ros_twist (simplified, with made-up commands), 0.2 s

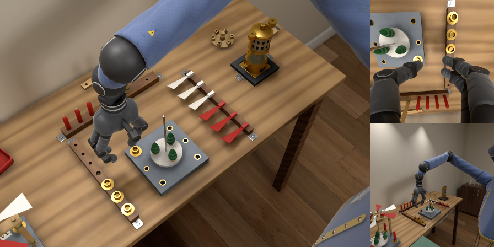R 693 169 977, 0 5 -100, 28 96 5, 41, tips 0 -33 177, 15 31 178, -15 31 178. Base. Camera 193 506 1972, 35 -42 -84, -76 -64 0

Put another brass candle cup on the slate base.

twist: {linear: {x: -0.023, y: 0.184, z: -0.053}, angular: {x: -0.03, y: -0.02, z: -0.52}}
gripper: {position: 0.041}
thumb: {thumb_x: 0.000, thumb_y: 0.000, thumb_z: 0.000}
index: {index_x: 0.000, index_y: 0.000, index_z: 0.000}
middle: {middle_x: 0.000, middle_y: 0.000, middle_z: 0.000}
cmd_vel: {linear: {x: 0.000, y: 0.000}, angular: {z: 0.00}}
